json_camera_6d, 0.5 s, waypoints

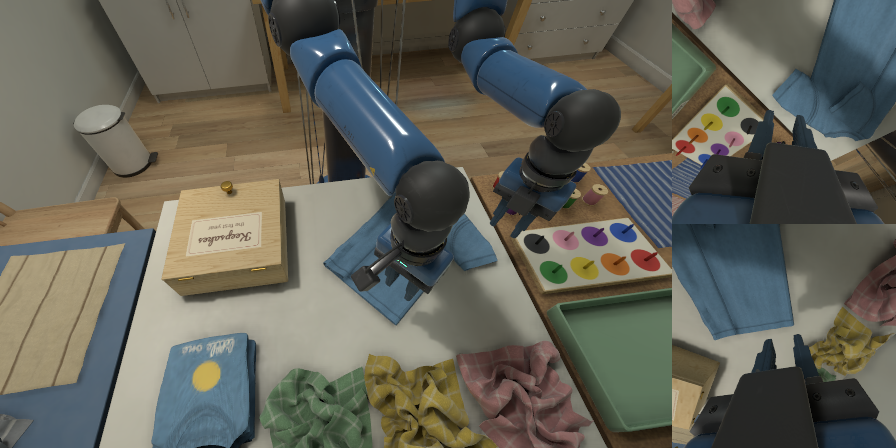R 110 100 515, 4 58 81, 73 54 -42, 28. L 319 -1 577, 3 58 81, -73 -54 42, 30. Base. Camera 609, -4 -58 -81
{"right": {"position": [0.110, 0.100, 0.515], "rotation": [0.681, -0.611, 0.404, 0.732, 0.540, -0.416], "gripper": 0.028}, "left": {"position": [0.319, -0.001, 0.577], "rotation": [-0.684, 0.606, -0.406, -0.729, -0.542, 0.417], "gripper": 0.030}, "base": [0.000, 0.000, 0.000]}

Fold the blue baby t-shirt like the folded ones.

{"right": {"position": [0.108, 0.099, 0.514], "rotation": [0.681, -0.610, 0.405, 0.731, 0.537, -0.420], "gripper": 0.031}, "left": {"position": [0.318, -0.001, 0.576], "rotation": [-0.684, 0.606, -0.407, -0.729, -0.540, 0.421], "gripper": 0.032}, "base": [0.000, 0.000, 0.000]}
